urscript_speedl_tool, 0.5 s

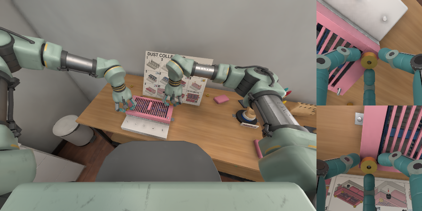R 79 485 399, 0 100 0, -80 0 60, 31, tips 0 -24 146, 20 11 146, -20 12 146. L -178 486 362, 0 100 0, -61 0 -79, 31, tips 0 23 145, 20 -12 146, -21 -12 145. Base. Head 0 52. Camera 589, 0 79 61, 100 0 0

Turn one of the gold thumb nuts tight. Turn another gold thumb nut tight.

speedl(in_tool([-0.001, -0.001, 0.001, -0.01, -0.01, -1.02]), a=5) # right
rq_move(190) # right
set_thumb([0.000, -0.002, 0.002]) # right
set_index([0.000, 0.000, 0.000]) # right
set_middle([-0.002, 0.001, 0.001]) # right
speedl(in_tool([0.001, -0.002, 0.001, 0.01, -0.01, -1.02]), a=5) # left
rq_move(189) # left
set_thumb([0.000, 0.003, 0.001]) # left
set_index([0.004, -0.001, 0.001]) # left
set_middle([0.000, 0.000, 0.000]) # left
set_base([0.000, 0.000, 0.000])
set_head([0.00, 0.00])
